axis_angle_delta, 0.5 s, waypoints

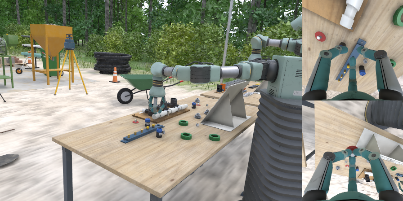R 509 113 291, 0 0 -100, -78 63 0, 6, tips 0 -11 145, 10 5 146, -10 5 146. L 34 748 93, 0 0 -100, 44 -90 0, 27, tips 0 22 147, 19 -11 147, -19 -11 147. Base. Camera -1298 616 484, 96 12 -24, 14 -99 6

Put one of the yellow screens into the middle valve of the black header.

right position: 0.0 0.0 0.1; gripper: 0.0; thumb: 0.0 1.0 -0.5; index: -1.3 -0.8 -0.8; middle: 1.5 -0.8 -0.9
left position: -7.2 0.6 -2.8; rotation: 0.01 0.06 1.00 6.1; gripper: 2.8; thumb: 0.0 0.0 0.0; index: 0.0 0.0 0.0; middle: 0.0 0.0 0.0
base: 0.0 0.0 0.0
